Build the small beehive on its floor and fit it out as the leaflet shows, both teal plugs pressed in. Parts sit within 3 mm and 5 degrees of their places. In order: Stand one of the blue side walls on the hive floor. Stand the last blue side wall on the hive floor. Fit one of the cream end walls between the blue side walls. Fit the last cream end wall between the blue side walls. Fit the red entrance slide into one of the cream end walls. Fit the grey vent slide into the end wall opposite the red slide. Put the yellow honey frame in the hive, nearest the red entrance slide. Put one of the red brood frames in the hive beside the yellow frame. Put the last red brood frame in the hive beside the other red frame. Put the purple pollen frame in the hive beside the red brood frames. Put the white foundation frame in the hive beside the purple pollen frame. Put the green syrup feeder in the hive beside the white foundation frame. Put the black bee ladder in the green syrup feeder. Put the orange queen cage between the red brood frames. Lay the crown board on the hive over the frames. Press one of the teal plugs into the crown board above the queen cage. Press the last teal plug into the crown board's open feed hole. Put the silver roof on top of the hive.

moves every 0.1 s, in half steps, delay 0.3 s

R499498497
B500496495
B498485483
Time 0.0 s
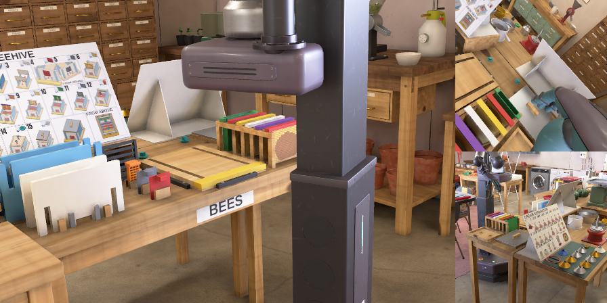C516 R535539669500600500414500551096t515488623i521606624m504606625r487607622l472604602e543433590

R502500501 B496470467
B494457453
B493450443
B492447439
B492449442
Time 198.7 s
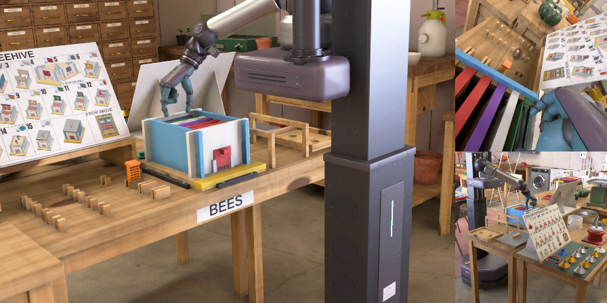C516 R456580653500600500415500447036t515512624i515582625m506543574r490540566l479539560e556492653

hold
R488488476500498500500t500501500i500498500
R472480449500496500500t500506500i500493500m500500498r500500499l500500499
R453480414502492501500t500501500i500498500m499500500r500501500l501500500
R442490393502490501500t500506499i500494499m500500499r500500499l500500499
R435500378500490500500t500500499i500501500m500500501r500500501l500500501
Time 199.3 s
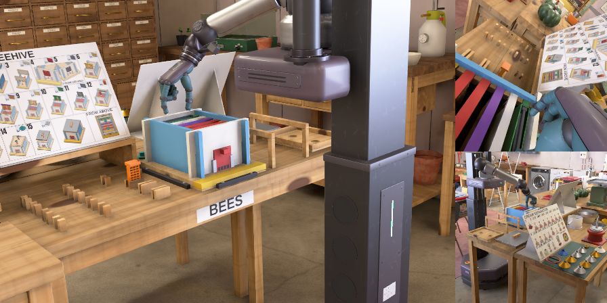C516 R455578651500600500416500446034t515513625i515580625m506544574r490540566l478539559e555490653

R432504372500490500500i500502500e410482496
R431508370500490500500t500498500
R432512372500490500500
R437530383500490500500
R445552394500492500500
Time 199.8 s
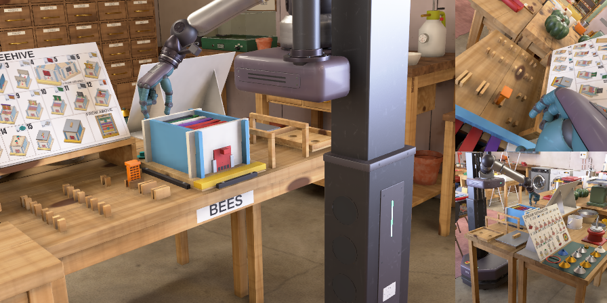C516 R441578627500600500420500440032t515514624i515579625m506543574r490540566l478539560e539485652

R457578420499494502500
R470592442499496502500
R485588467
R496572483
R500544494
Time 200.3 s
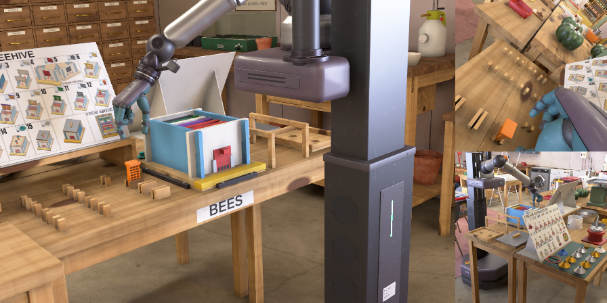C516 R430589607500600500423500436032t515514624i515579625m506543574r490540566l478539560e519488650

hold
hold
hold
R503500499
hold
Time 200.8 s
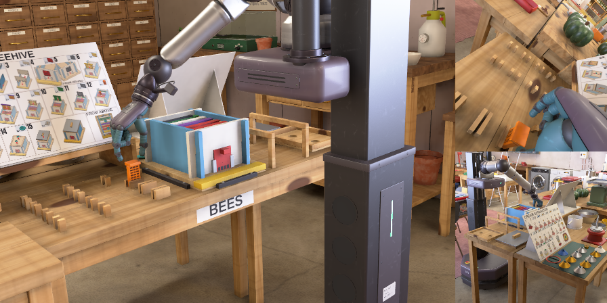C516 R429599605500600500424500435032t515514624i515579625m506543574r490540566l478539560e515494649

hold
R504508500500498500500t500506500i500495500
R504520500500496500500
R504526501i500495500
R502526501t500504500i500495500
R502516501i500495500
Rt500503500i500495500
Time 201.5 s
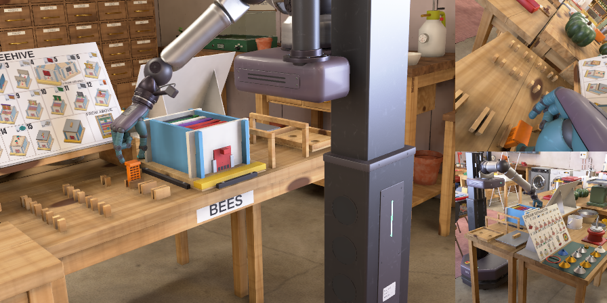C516 R430602605500600500425500434025t515519624i515575625m506543574r490540566l478539560e515497649

Rt500503500i500495500
Rt500504500i500495500
Rt500501500i500498500
Rt500505499i500494499m500500499r500500498l500500498
Rt501510498i501490497m500500497r500500497l501500497
Rt501511498i502489497r500500497
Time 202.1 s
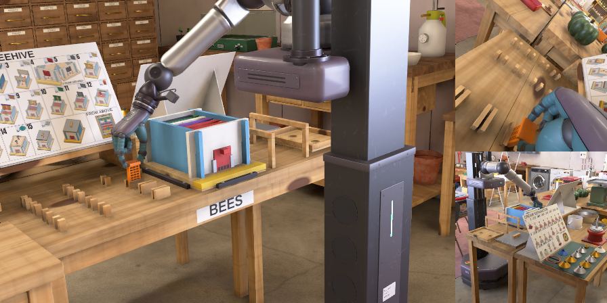C516 R430604605500600500425500434018t515523624i515569626m506543574r490540566l478539560e515499650

Rt501512497i502488497m500500497r500500497l501501497
Rt501513497m500500497r500500497
R503484499m500500497r500500497l501500498
R503456499t501512498m500500497r500500497l500500498e510474502
R502420501e519448501
R506392502m500500497r500501497l500500498e528430500
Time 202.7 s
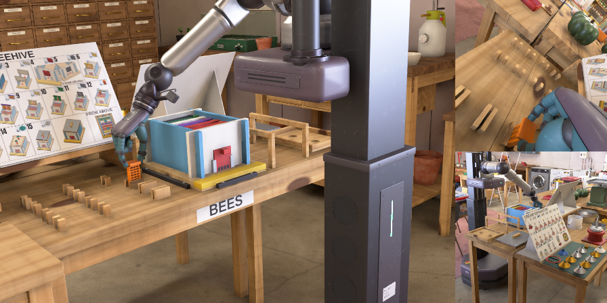C516 R430604605500600500425500434017t515524624i516568625m506544569r490540561l479540555e515499650

R516376508e543420499
R530372516m500500497l500501498e560418499
R550380527m500501498r499501499e581428500
R569394538e602440502
R587412547e616458503
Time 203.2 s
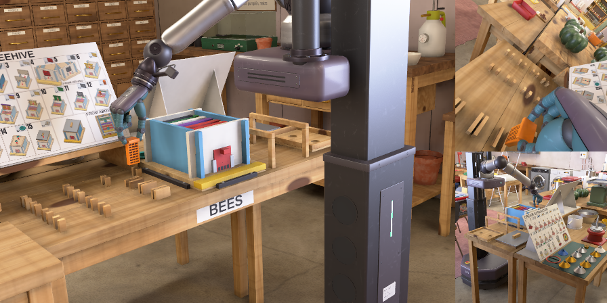C516 R431583606500600500425500434017t515524624i516568625m506544565r490541557l479540552e522484650

R601430557m500501499r500501499l500501499e628472501
R607442561e634482496
R613450563e635488488
R613456563e628494482
R615462564e627498475
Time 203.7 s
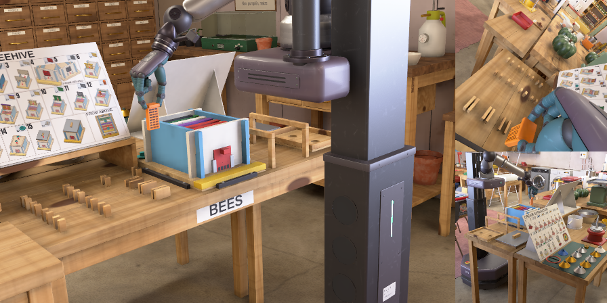C516 R448565616499600500425500434018t515524624i516568625m506545563r490542556l478541551e546475650

R606484559e612510475
R591520549
R566546535499498497500
R537556520
R516544508
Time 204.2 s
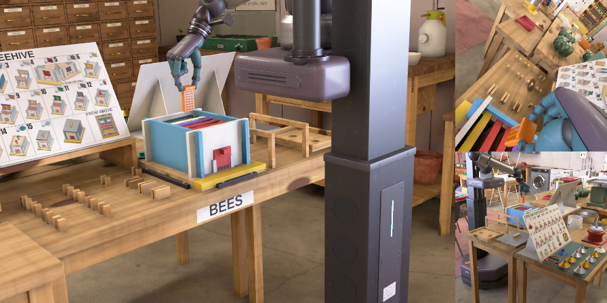C516 R471560629499600500425499434018t515524624i516568625m506545562r490542556l478542551e571475645

R506526500
hold
R501502498502500501500
R501500498
hold
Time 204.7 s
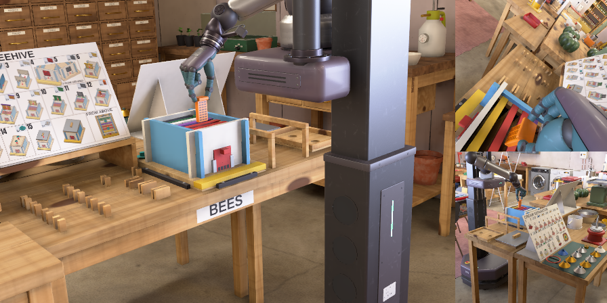C516 R475568632500600499425500434018t515524624i516568625m506545562r490542556l478542551e574480646

R501500498
R499506497
R500516496503502499500
R500532496
R500548496
R499562497
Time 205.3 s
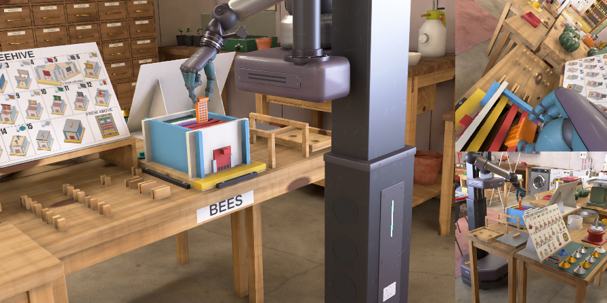C516 R475569632500600500425500434018t515524624i516568625m506545562r490542556l478542551e573480646

R500570500
R501564498
R501550498
R500530500
R501514498
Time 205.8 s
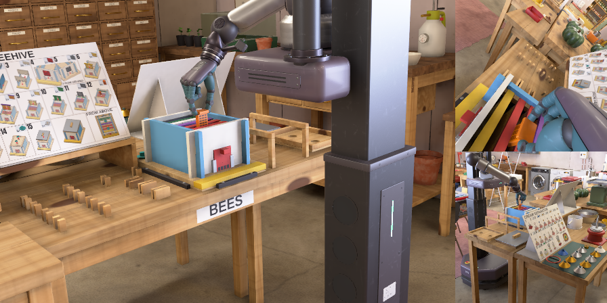C516 R475580632501600501425501434018t515524624i516568625m506545562r490542556l478542551e570486649

hold
hold
hold
R501498498t501506499i501494499
R501496498t499500500i500499500
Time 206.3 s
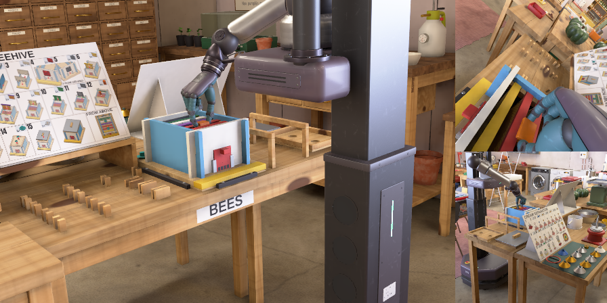C516 R475585632501600501425501434018t515524624i516568625m506545562r490542556l478542551e569488650

Rt500498500i500502500
R501496498t500496500i500504500
Rt500490500i500511500m500499503r500499502l500499501
R501492498t500479500i500522500m500499506r500497503l501498505
R506468502500502500500t500474500i500527500r500499506l500499504e515490493
R514440509500508500500m500500506r500499504l501498504
R539430532500522500500m500500505r500500503l501499504
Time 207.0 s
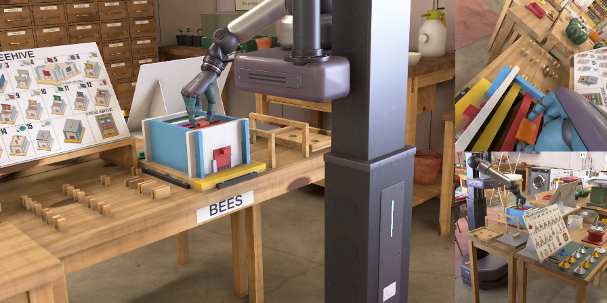C516 R475585632501600501425501434030t515515625i516577626m506545564r490541557l478541551e569488650

R565440554500536500500m500499505r500500502l501500504
R588470573500550500500r500500502
R601498584500556500500r500500502
R606516588500560500500r500500502l500500501
R608524589500560500500r500500502
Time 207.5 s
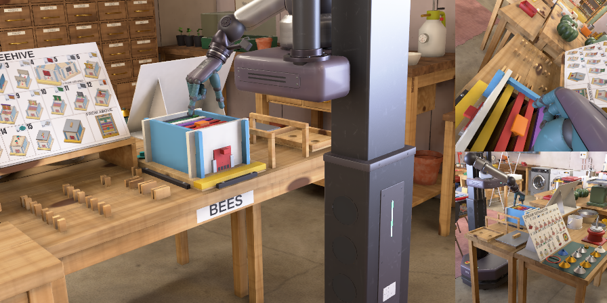C516 R482574638501600501417501445064t515492624i516600626m506544573r490540563l479539559e582480643

R608526589500562500500e574502444
R607526591500562500500
R607526591500562500500
R608526589500560500500
R606526588500560500500
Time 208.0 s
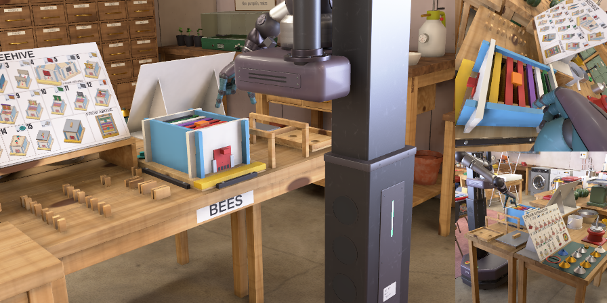C516 R503578657501600500401501485064t515492624i516600626m506543574r490540566l479539560e598479631

R606526588502560501500
R605526590503562499500
R607528591501562498500
R606530588501560498500
R602536587500558500500
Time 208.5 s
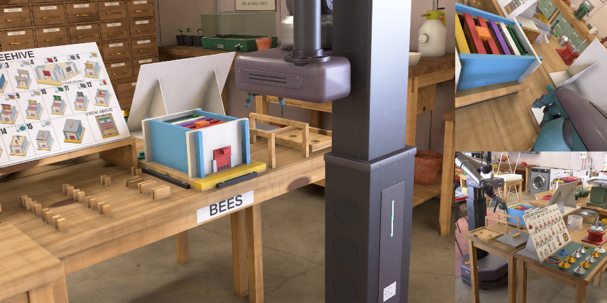C516 R525583676500600499404500528064t515492624i516600626m506543574r490540566l479539560e606479624

R593552577502552501500
R579570568502546501500
R560588550501536498500
R541598534501524498500
R522590517501514498500
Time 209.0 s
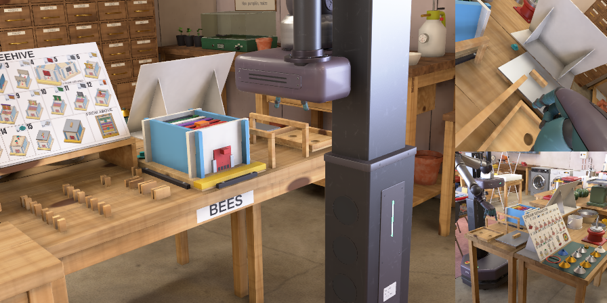C516 R546591694500600499424500564064t515492624i516600626m506543574r490540566l479539560e607483624

R511572506
R504542501
R500520500
R499506497
hold
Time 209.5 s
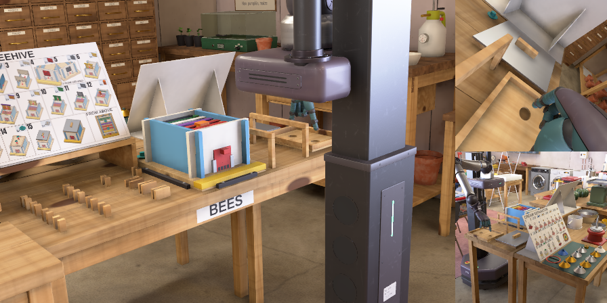C516 R553609700500600499434501575064t515492624i516600626m506543574r490540566l479539560e606495629

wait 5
R498498499
hold
hold
R499498497
hold
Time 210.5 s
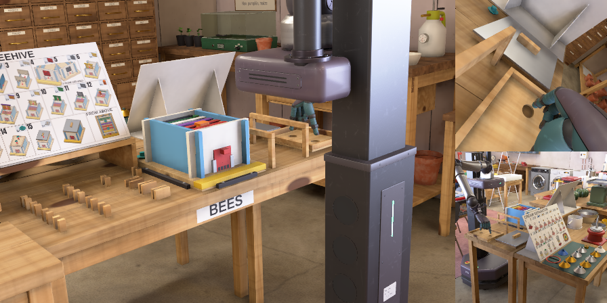C516 R553611700500600499434501575064t515492624i516600626m506543574r490540566l479539560e606496629

hold
R501508496t500505500i499497500
R501518496
R501526496t500504500
R501528498502500501500t500504500
R501528498t500504500i500504498
R501524498t500504500i500508498
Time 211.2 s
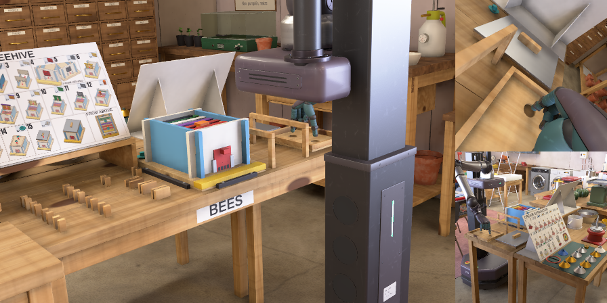C516 R554613700500600499434501575056t515497625i515593627m506543574r490540566l479539560e606498629

R501516498t500504500i500509498
Rt500504500
Rt500504500
Rt500504500
hold
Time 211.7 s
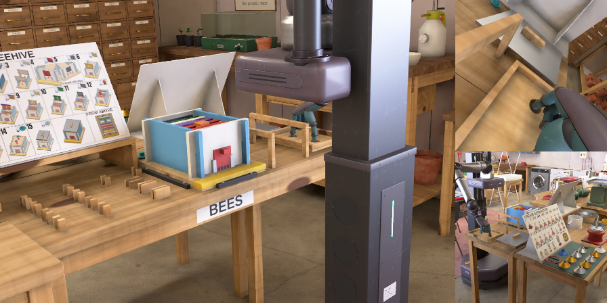C516 R554618700500600500434500575053t515504625i515601625m506543574r490540566l479539560e606503629

Rt500502500i500497501
Rt500508500i500490502m500500498r500501498l500500498
Rt501516499i501482503m500500497r500500497
Rt501520498i501480502m500500497r500500497l501500497
Rm500500497r500500497
Rt501519497i501480500m500500497r500500497l501501498
Rm500500497r500500497l500500498
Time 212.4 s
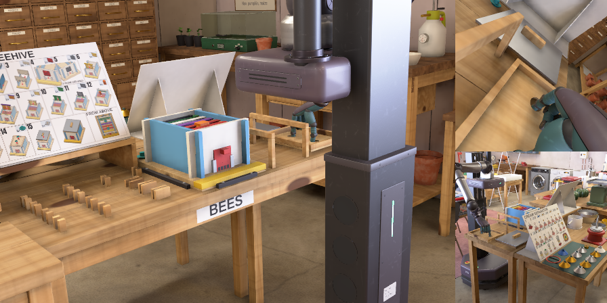C516 R554618700500600500434500575041t516512625i515593627m506543572r490540564l479539558e606503629

Rt501520497m500500497r500500497l500500498
Rm500500497l500500498
Rm500500497r500501497l500501498
hold
Rm500501498l500501498
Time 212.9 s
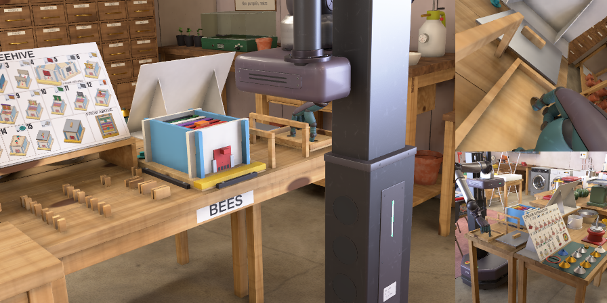C516 R554618700500600500434500575040t516513624i515592627m506543566r490540559l479540554e606503629

hold
R499492497r499501499
R499466497
R499432497
R497394497m500501499r500502499l500501499
R489372489
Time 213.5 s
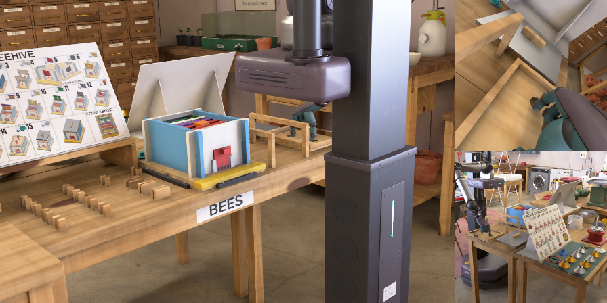C516 R554617700500600500434500575040t516513624i515592627m506544564r490542556l478541552e606502629

R469368476
R445378458
R420404438
R402430425
R390454416
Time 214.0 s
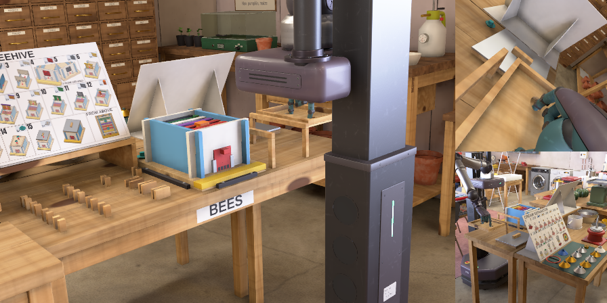C516 R550593697500600500434500575041t516513624i515592627m506545563r490543556l478542551e604479626

R385464413
R385470413
R385472413
R383472412
R384472410
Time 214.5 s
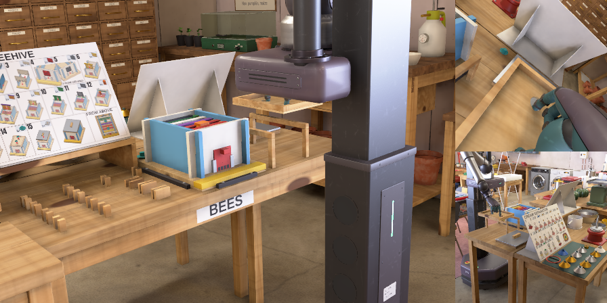C516 R528583681500600500434500575041t516513624i515592627m506545563r490543556l478542551e584457629

R384472410
R386472411
R385472413
R385472413
R384472410
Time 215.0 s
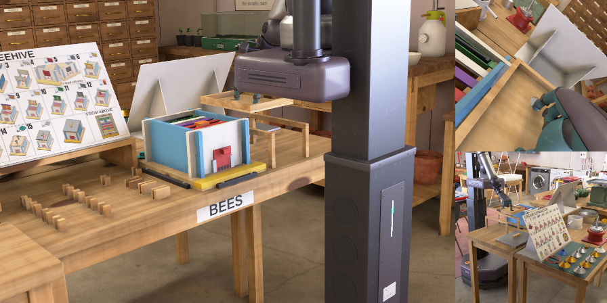C516 R503577663500600500434500575041t516513624i515592627m506545563r490543556l478542551e555445630

R385476413
R391488415
R401504423
R429526444
R461538468
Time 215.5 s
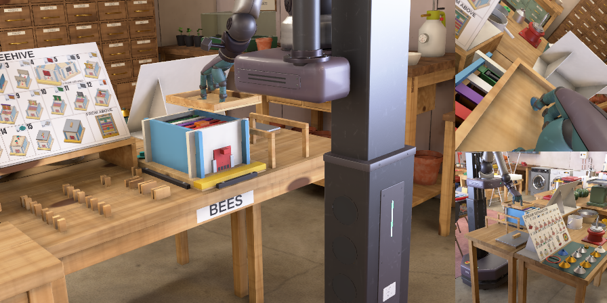C516 R479573645500600500434500575041t516513624i515592627m506545563r490543556l478542551e528438621

R486532486
hold
R501504498
hold
hold
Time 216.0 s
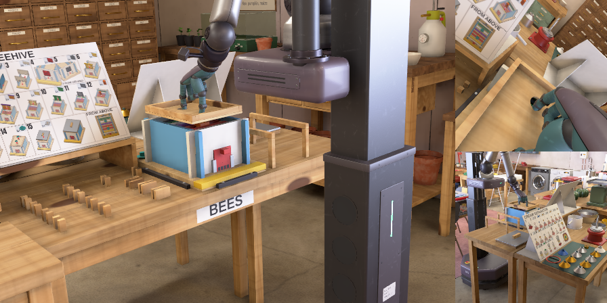C516 R470578638500600500434500575041t516513624i515592627m506545563r490543556l478542551e516442621

hold
R503498499
R504498500
hold
R504500500
